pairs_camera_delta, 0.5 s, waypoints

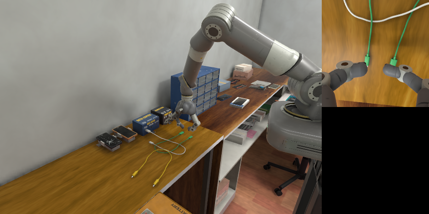R 143 125 1175, 1 94 35, -77 -22 60, 26, tips 0 -26 158, 30 125 157, 0 23 160, -30 125 157. Base. Camera 661, -1 -91 -41

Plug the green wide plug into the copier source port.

position x=-37 y=+11 z=+35 rotation rx=+1.8 ry=+0.2 rz=+7.7 thumb thumb_x=+0 thumb_y=+0 thumb_z=+0 index index_x=+0 index_y=+0 index_z=+0 middle middle_x=+0 middle_y=+0 middle_z=+0 ring ring_x=+0 ring_y=+0 ring_z=+0 | base forward=+0 left=+0 turn_left=+0.0
